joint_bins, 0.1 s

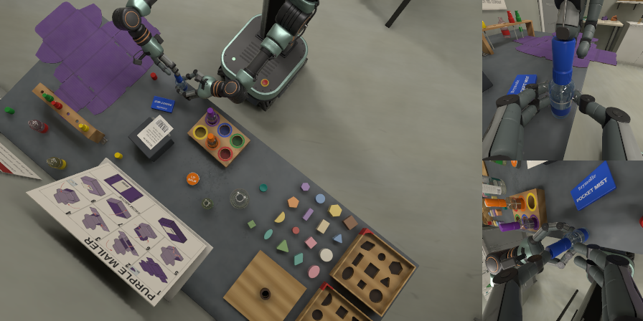R joints 35 -8 63 31 -94 98, 593 -23 128, -1 62 -79, 0 -79 -62, 35, tips 0 -27 145, 12 25 147, -12 25 147. L joints 21 -3 55 67 -65 -5, 591 9 55, 32 -86 -40, -94 -34 -1, 29, tips 0 22 144, 12 -25 147, -12 -24 146. Torso joints 843. Base. Camera 850 504 1303, -13 -10 -99, -63 77 0

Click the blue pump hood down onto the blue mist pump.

128 128 128 128 128 128 68 128 128 128 128 128 128 128 128 128 128 128 128 128 128 128 29 128 128 128 128 128 128 128 128 128 128 128 128 128
